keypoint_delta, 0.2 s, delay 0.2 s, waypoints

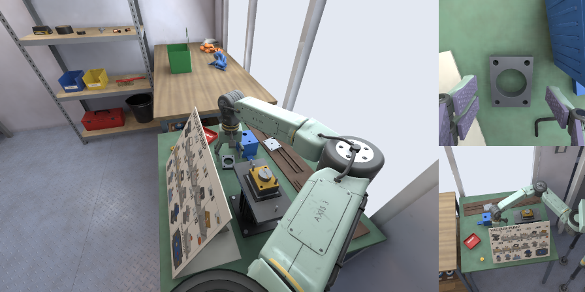R 40 535 533, 0 100 0, 100 0 4, 80. Base. Head 0 42. Camera 586, 0 67 74, 100 0 0

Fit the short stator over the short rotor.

R500526502 B499501500 E499500
